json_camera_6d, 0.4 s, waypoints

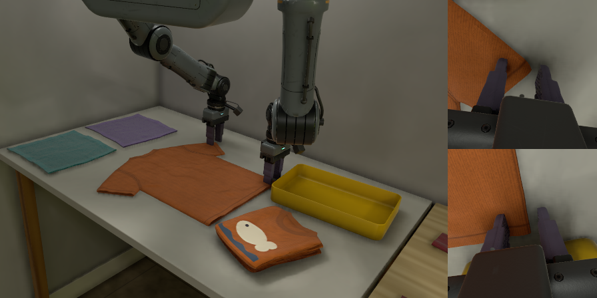R 151 88 1307, -7 91 41, 64 -27 72, 37. L -35 -34 1546, -7 91 40, 62 -28 73, 37. Base. Camera 612, 6 -91 -40
{"right": {"position": [0.151, 0.088, 1.307], "rotation": [-0.768, -0.305, 0.563, 0.637, -0.274, 0.720], "gripper": 0.037}, "left": {"position": [-0.035, -0.034, 1.546], "rotation": [-0.778, -0.298, 0.552, 0.624, -0.276, 0.731], "gripper": 0.037}, "base": [0.000, 0.000, 0.000]}

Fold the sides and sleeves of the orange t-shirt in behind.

{"right": {"position": [0.151, 0.089, 1.307], "rotation": [-0.768, -0.305, 0.563, 0.637, -0.275, 0.720], "gripper": 0.037}, "left": {"position": [-0.035, -0.034, 1.545], "rotation": [-0.778, -0.298, 0.553, 0.624, -0.276, 0.731], "gripper": 0.037}, "base": [0.000, 0.000, 0.000]}
